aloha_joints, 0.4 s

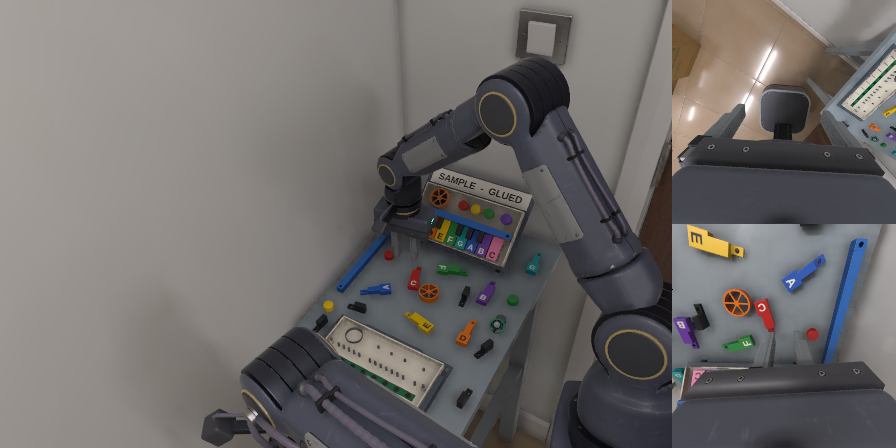R joints 27 32 -21 89 -4 46 -111, 392 -529 53, 0 0 -100, 94 -34 0, 25. L joints -30 29 3 86 -19 77 38, 444 38 264, 0 0 -100, 0 -100 0, 110. Torso joints 501. Base. Camera 324 285 901, 18 -71 -68, -98 -13 -12
[-0.518, 0.507, 0.045, 1.493, -0.326, 1.346, 0.665, 1.00, 0.473, 0.563, -0.375, 1.553, -0.073, 0.806, -1.945, 0.23, 0.501, 0.000, 0.000, 0.000]

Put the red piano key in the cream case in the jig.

[-0.518, 0.506, 0.045, 1.493, -0.326, 1.346, 0.665, 1.00, 0.477, 0.525, -0.353, 1.621, -0.104, 0.780, -2.025, 0.23, 0.501, 0.000, 0.000, 0.000]
